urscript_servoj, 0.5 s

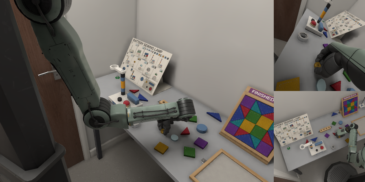R joints 57 9 89 37 -101 -93, 401 -271 19, 0 0 -100, 74 67 0, 17, tips 19 36 149, 31 72 151, 8 72 149, -14 48 74. Torso joints 785. Base. Camera -281 -465 704, 74 39 -54, 47 -88 2
servoj([0.9869, 0.1505, 1.5462, 0.6529, -1.7637, -1.6179])
rq_move(216)
set_thumb([0.019, 0.036, 0.149])
set_index([0.031, 0.072, 0.151])
set_middle([0.008, 0.072, 0.149])
set_ring([-0.014, 0.048, 0.074])
set_torso([0.785])
set_base([0.000, 0.000, 0.0000])

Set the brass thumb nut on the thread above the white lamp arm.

servoj([0.9477, 0.1521, 1.6333, 0.6650, -1.8312, -1.5585])
rq_move(250)
set_thumb([0.022, 0.056, 0.143])
set_index([0.029, 0.061, 0.147])
set_middle([0.008, 0.065, 0.146])
set_ring([-0.014, 0.050, 0.068])
set_base([0.000, 0.000, -0.0002])
